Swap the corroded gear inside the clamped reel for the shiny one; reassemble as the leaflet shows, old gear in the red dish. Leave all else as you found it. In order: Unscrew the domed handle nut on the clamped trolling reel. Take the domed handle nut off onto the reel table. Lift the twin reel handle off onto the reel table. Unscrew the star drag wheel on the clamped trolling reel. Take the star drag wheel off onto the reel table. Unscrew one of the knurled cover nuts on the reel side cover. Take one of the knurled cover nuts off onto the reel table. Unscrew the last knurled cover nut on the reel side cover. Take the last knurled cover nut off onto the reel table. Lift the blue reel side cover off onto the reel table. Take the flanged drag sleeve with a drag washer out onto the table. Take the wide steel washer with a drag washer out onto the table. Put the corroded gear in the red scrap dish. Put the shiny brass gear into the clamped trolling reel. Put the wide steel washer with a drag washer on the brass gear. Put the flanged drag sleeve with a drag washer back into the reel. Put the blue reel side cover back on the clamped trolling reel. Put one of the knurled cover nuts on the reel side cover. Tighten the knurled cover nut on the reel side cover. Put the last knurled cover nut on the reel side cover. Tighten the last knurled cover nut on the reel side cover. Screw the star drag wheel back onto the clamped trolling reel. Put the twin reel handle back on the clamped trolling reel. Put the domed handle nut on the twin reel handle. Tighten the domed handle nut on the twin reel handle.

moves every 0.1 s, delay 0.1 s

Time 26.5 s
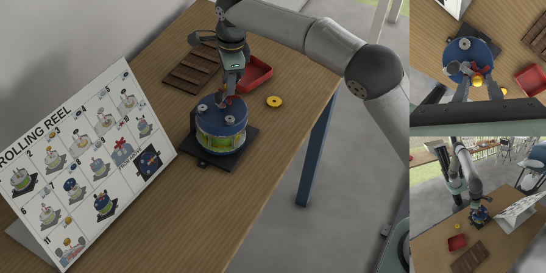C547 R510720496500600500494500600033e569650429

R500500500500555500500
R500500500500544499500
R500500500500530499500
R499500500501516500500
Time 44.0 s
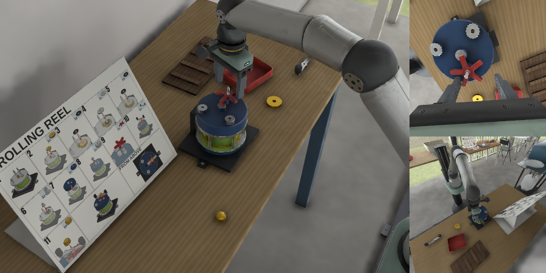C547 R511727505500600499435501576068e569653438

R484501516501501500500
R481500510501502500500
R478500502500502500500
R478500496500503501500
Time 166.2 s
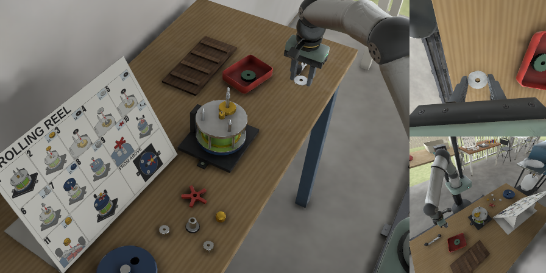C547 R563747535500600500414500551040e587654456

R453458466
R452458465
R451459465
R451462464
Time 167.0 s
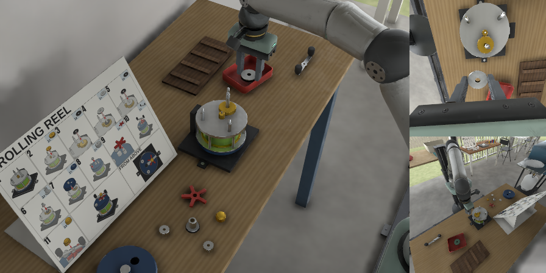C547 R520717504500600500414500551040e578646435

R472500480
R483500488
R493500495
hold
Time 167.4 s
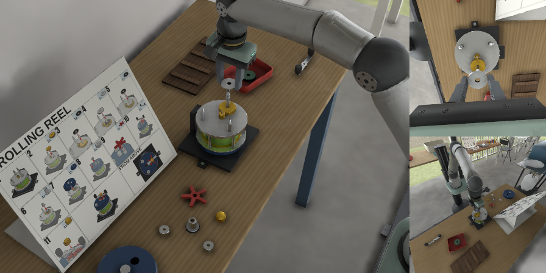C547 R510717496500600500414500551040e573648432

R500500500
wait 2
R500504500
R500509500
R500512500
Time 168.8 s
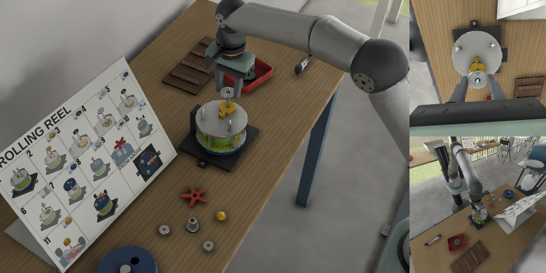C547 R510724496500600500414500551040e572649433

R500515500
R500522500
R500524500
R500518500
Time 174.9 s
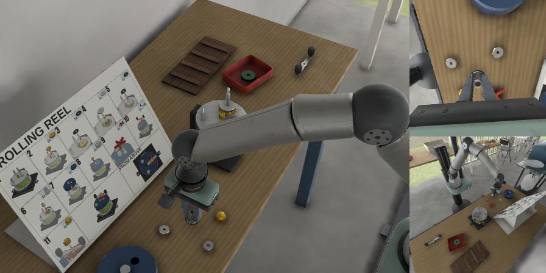C547 R488751421500600500414500551017e565648402

R500500500
hold
R500499501
R502494507
R505486516
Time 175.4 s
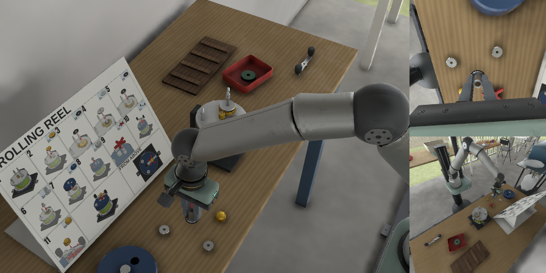C547 R488750422500600500414500550017e565648402

R509474530
R512465543
R515461551
R516461553
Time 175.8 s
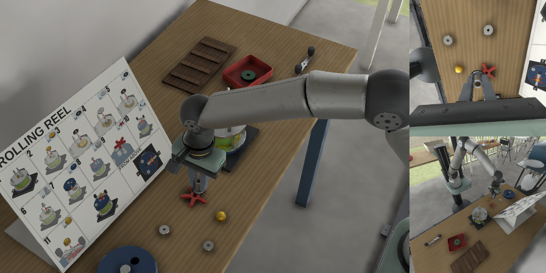C547 R492737437500600500414500550017e570645407

R516461554
R516462554
R516469554
R516476554
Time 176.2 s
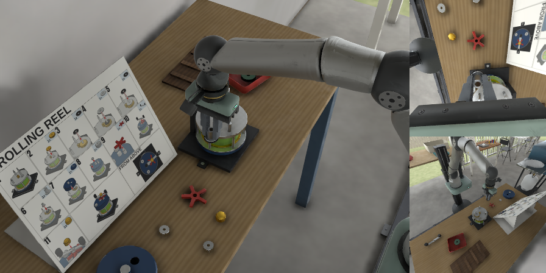C547 R499720461500600500414500550017e575642415

R516486555
R515495553
R514499548
R512500540
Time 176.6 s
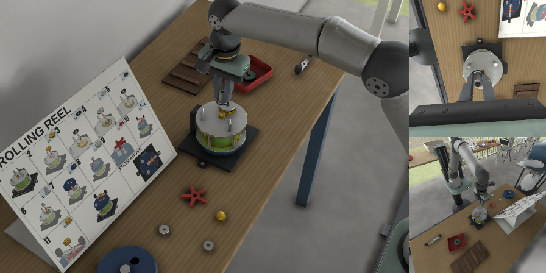C547 R506715485500600500414500550017e574645425

R508500528
R504500517
R502500507
R501500502
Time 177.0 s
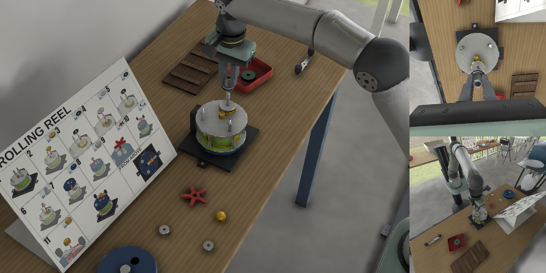C547 R509715496500600500414500550017e573648432

hold
hold
R500504500
R500509500
R500512500
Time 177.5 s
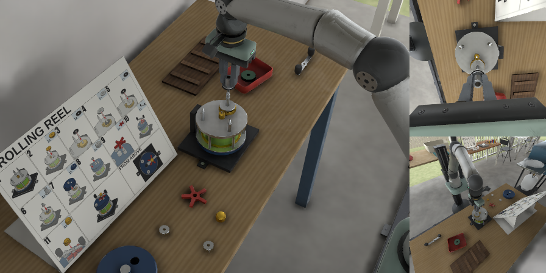C547 R510716496500600500414500550017e573648432

R500512500
R500510500
R499507500
R500504500
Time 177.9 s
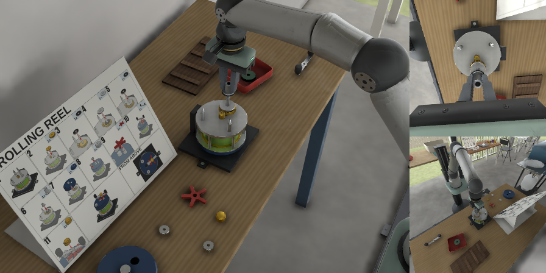C547 R510721496500600500414500550017e572649433

hold
hold
hold
R500506500
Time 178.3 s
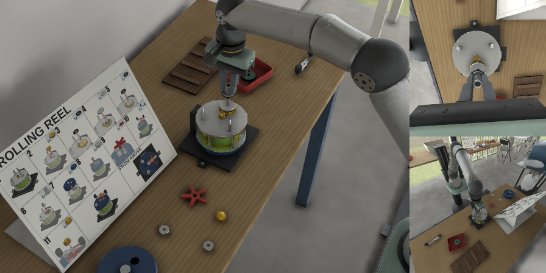C547 R510722496500600500414500550017e572649433

R500513500
R500519500
R500520499
R499518500
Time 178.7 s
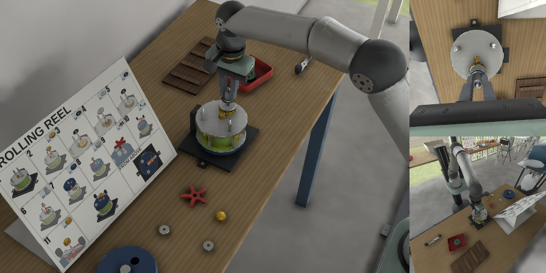C547 R510728496500600500414500550017e571650433

R500509500
R501504500
R500501500500500500513
hold
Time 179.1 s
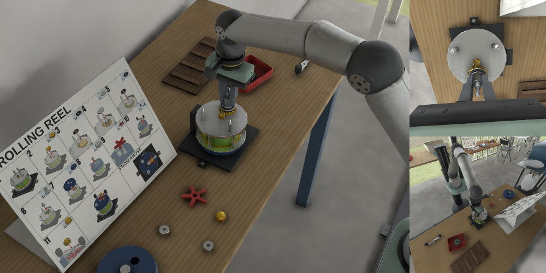C547 R510732496500600500414500550018e571651433

hold
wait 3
R500493500
R500485500
R500474500
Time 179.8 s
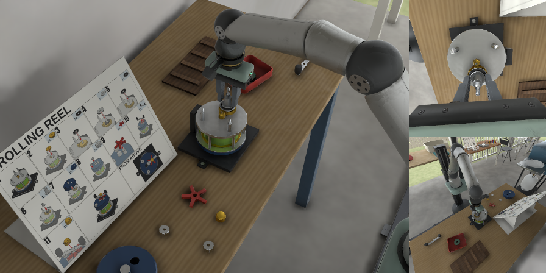C547 R510731496500600500414500550030e571651433

R500466500
R500467499
R499475497
R493485489
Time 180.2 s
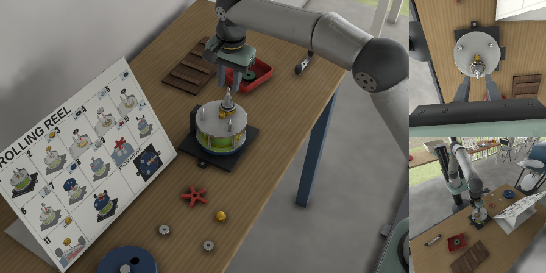C547 R510718496500600500414500550030e573648432

R487493477
R481499464
R476500455
R473500450
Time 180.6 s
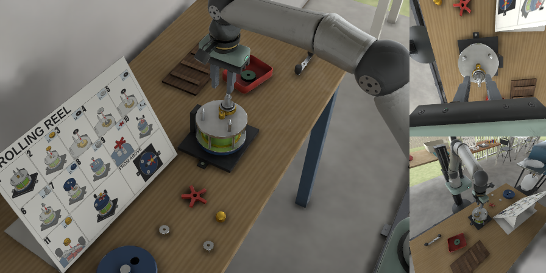C547 R504714486500600500414500551030e573647428

R473500449
R473500449
R473500449500500500504
R473500449
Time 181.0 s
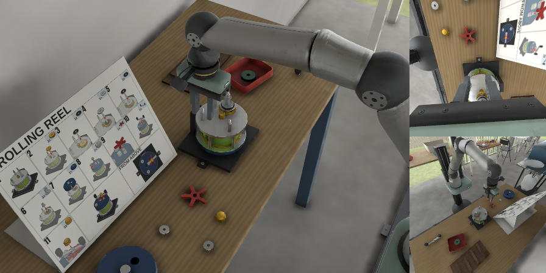C547 R492714464500600500414500551030e570646418

R473500449
R473501449
R473503449
R473511450
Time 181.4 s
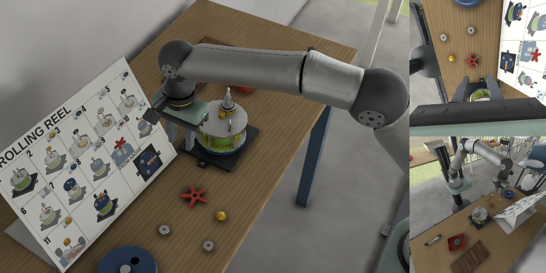C547 R480714441500600500414500550034e565648410

R473520449
R473530449
R473537449
R473541450
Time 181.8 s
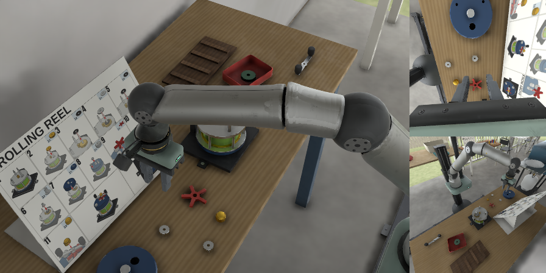C547 R468722418500600500414500551034e557655402

R474540451
R476538455
R480535461
R486526473
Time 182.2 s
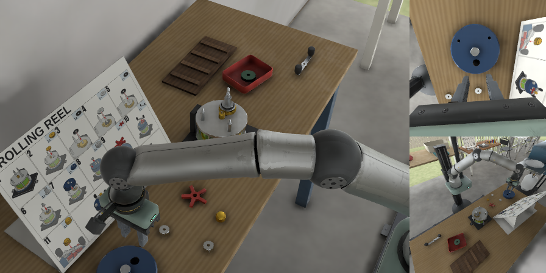C547 R457740396500600500414500550034e546669393

R491516484
R496507493
hold
hold
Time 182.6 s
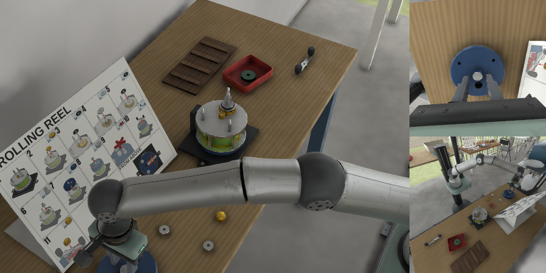C547 R453748388500600500414500550034e542677389

hold
R500504500
R500508500
R500512500
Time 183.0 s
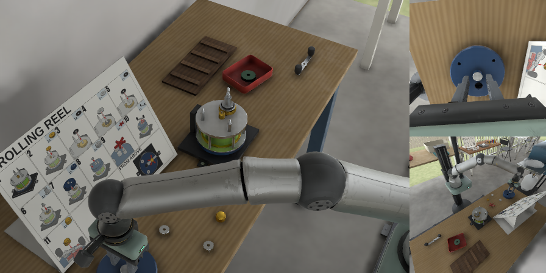C547 R453749388500600500414500550034e542677389

R500512500
R500510500
R500507500
R500504500
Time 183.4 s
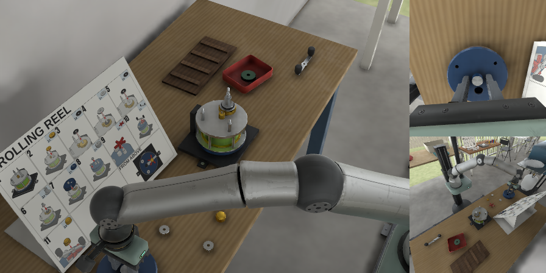C547 R453753388500600500414500550034e542678389

hold
hold
R500500500500500500466
hold
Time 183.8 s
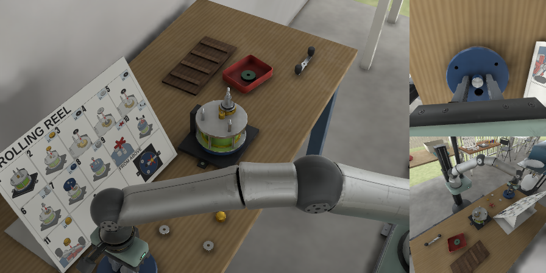C547 R453754388500600500414500550034e541678389

hold
hold
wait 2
R500493500
R501485501
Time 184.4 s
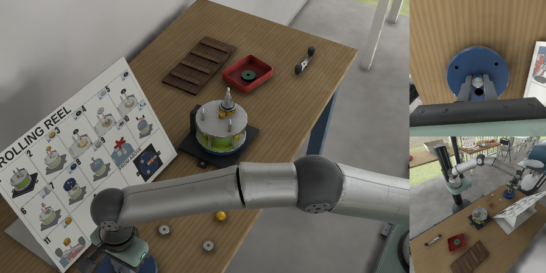C547 R453754388500600500414500550021e541678389

R504474507
R508466516
R515460529
R521460539
